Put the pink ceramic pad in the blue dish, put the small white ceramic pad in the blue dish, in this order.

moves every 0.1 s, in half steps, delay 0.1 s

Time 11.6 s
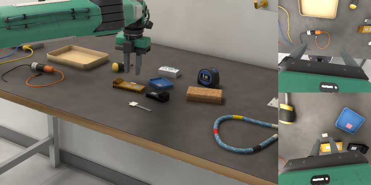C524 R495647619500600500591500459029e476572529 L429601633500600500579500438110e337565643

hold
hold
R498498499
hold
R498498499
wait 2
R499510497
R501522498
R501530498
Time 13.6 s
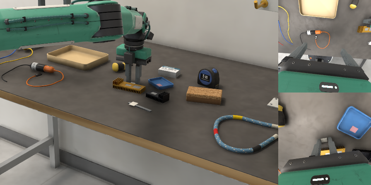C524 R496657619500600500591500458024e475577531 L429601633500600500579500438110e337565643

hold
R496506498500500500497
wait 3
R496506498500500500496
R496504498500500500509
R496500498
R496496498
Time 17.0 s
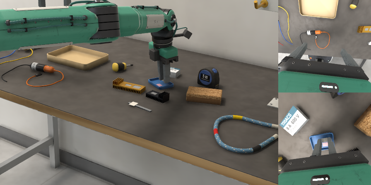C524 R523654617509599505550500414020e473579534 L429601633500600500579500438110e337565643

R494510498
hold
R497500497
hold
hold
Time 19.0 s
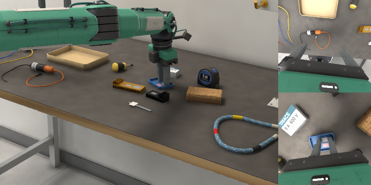C524 R523654617509599505551500414025e473580534 L429602633500600500579500438110e337565643

R496438494501500498515
R490426492
R486416486500500500538
R479414478
R475424472500500500525e516450466
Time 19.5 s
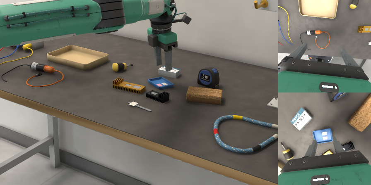C524 R521638616509599505551500414061e477569529 L429601633500600500579500438110e337565643

R473438471
R477454477500500500526
R483470484
R489484489
R493492495
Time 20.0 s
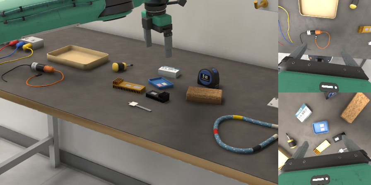C524 R516624610510599506551500414110e481559519 L429601633500600500579500438110e337565643

hold
hold
hold
hold
hold
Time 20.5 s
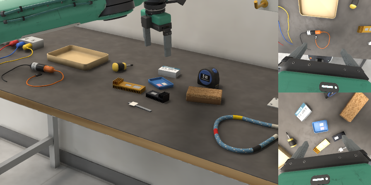C524 R516623610509599506551500414110e481559518 L429601633500600500579500438110e337565643

R498498499
hold
hold
hold
hold
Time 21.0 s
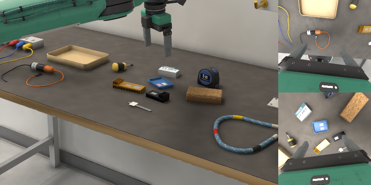C524 R516623610509599506551500414110e481559518 L429601633500600500579500438110e337565643

done
